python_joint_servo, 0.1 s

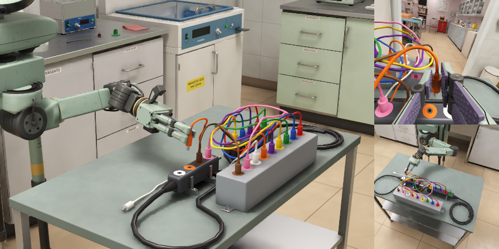R joints -83 89 71 133 141 52 -72, 783 81 1007, 98 -9 -18, -6 -98 17, 14. Torso joints 531. Base. Camera 1684 -1161 1576, -55 76 -33, 81 59 1
arm.servo_j([-1.457, 1.560, 1.238, 2.329, 2.461, 0.907, -1.259])
arm.gripper.move(0.014)
torso.move(0.531)
base.move(0.000, 0.000, 0.000)

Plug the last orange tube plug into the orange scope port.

arm.servo_j([-1.525, 1.480, 1.342, 2.334, 2.556, 0.710, -1.115])
arm.gripper.move(0.000)
